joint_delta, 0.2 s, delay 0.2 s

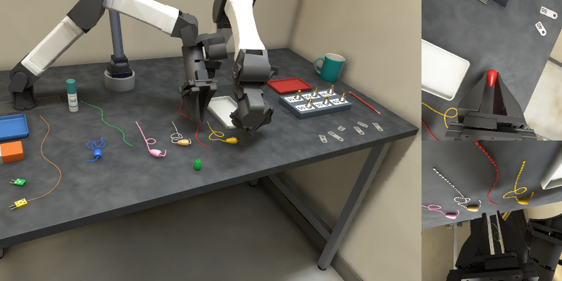R joints 64 44 63 56 129 65, 348 121 54, 66 -7 -74, 11 99 0, 22. L joints 16 38 79 80 117 -54, 418 312 60, -13 51 -85, 96 27 1, 19. Camera 1101 -306 582, -69 44 -57, 46 88 12

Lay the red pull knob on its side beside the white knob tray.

R501520473516501510500 L455510570408516456498
